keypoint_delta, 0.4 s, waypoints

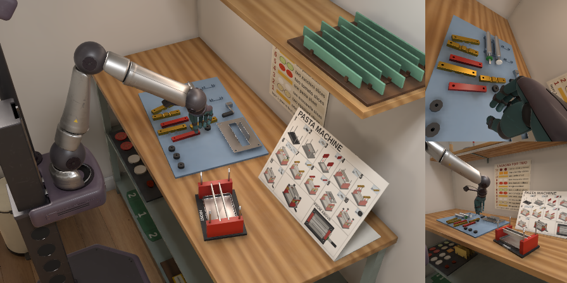R -71 1170 1445, 0 100 0, 11 0 99, 15, tips 15 32 124, 21 61 125, 4 62 125, -12 62 121, -28 64 109. Base. Camera 1290, -1 65 76, 100 1 0

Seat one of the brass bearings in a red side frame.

R498562642520500499479499501t500500500i500500500m500499500l500500500
